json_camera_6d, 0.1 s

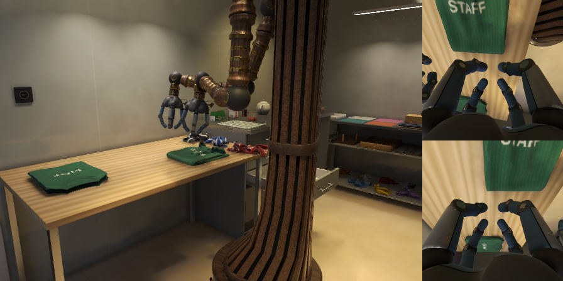R -245 -90 1796, -12 99 10, 3 11 -99, 40, tips 0 -30 179, 30 0 179, 0 30 179, -30 0 179. L -99 -59 1659, -19 94 28, 98 18 6, 41, tips 0 30 179, 30 0 179, 0 -30 179, -30 0 179. Base. Camera 1319, 0 -98 -22
{"right": {"position": [-0.245, -0.090, 1.796], "rotation": [0.992, 0.119, 0.039, 0.027, 0.106, -0.994], "gripper": 0.040, "thumb": [0.000, -0.030, 0.179], "index": [0.030, 0.000, 0.179], "middle": [0.000, 0.030, 0.179], "ring": [-0.030, 0.000, 0.179]}, "left": {"position": [-0.099, -0.059, 1.659], "rotation": [-0.009, -0.286, 0.958, 0.983, 0.175, 0.061], "gripper": 0.041, "thumb": [0.000, 0.030, 0.179], "index": [0.030, 0.000, 0.179], "middle": [0.000, -0.030, 0.179], "ring": [-0.030, 0.000, 0.179]}, "base": [0.000, 0.000, 0.000]}

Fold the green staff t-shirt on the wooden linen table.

{"right": {"position": [-0.244, -0.090, 1.798], "rotation": [0.992, 0.120, 0.039, 0.027, 0.104, -0.994], "gripper": 0.040, "thumb": [0.000, -0.030, 0.179], "index": [0.031, 0.000, 0.180], "middle": [0.000, 0.031, 0.179], "ring": [-0.030, 0.000, 0.179]}, "left": {"position": [-0.098, -0.059, 1.660], "rotation": [-0.009, -0.283, 0.959, 0.982, 0.177, 0.061], "gripper": 0.041, "thumb": [0.000, 0.031, 0.179], "index": [0.031, 0.000, 0.179], "middle": [0.000, -0.030, 0.179], "ring": [-0.030, 0.000, 0.179]}, "base": [0.006, 0.017, 0.001]}
